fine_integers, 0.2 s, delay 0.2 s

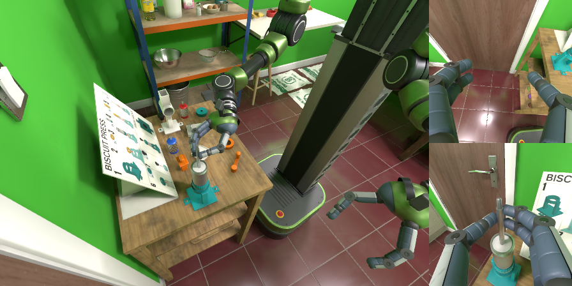R 601 6 251, 91 37 -19, 38 -92 4, 4, tips 0 -11 145, 12 10 146, -12 10 147. L 437 354 243, 81 -9 -57, -11 -99 0, 82, tips 0 50 146, 12 -49 147, -12 -49 147. Base. Camera 743 302 662, -36 -55 -76, -85 53 1
60058,566,25111,-22198,-4779,-18397,433,0,-1136,14505,1151,1029,14643,-1152,985,14733,43719,35443,24269,27367,-1542,14237,8180,0,5006,14571,1151,-4884,14703,-1152,-4884,14703,0,0,0

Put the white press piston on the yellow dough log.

60057,604,23837,-22208,-4781,-18392,0,0,65,14003,1151,76,14250,-1151,-206,14271,43714,35442,24272,27381,-1551,14231,8246,0,5035,14570,1151,-4921,14702,-1151,-4921,14702,10,-5,-1
